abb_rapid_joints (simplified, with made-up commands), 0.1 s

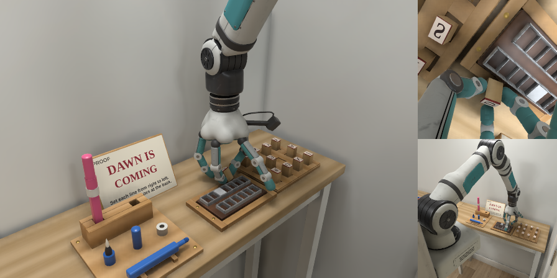R joints -4 58 85 -1 39 -85, 638 35 29, -6 -2 -100, 0 100 -2, 26, tips 0 -14 144, 111 -36 130, 15 15 148, -17 23 147, -112 -36 129. Torso joints 767. Base. Camera 118 361 420, 78 -43 -45, -47 -88 1
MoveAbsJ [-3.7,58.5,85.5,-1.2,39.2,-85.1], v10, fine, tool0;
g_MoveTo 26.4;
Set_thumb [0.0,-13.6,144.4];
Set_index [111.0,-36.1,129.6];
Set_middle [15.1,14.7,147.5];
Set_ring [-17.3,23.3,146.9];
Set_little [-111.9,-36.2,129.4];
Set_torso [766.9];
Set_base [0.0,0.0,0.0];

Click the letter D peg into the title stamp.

MoveAbsJ [-3.8,57.7,85.9,-1.2,39.6,-85.0], v40, fine, tool0;
g_MoveTo 11.2;
Set_thumb [0.0,-10.1,143.5];
Set_index [111.6,-35.9,129.2];
Set_middle [12.2,8.8,144.9];
Set_ring [-17.1,23.3,146.9];
Set_little [-111.2,-35.8,129.7];
Set_base [0.1,0.0,0.0];
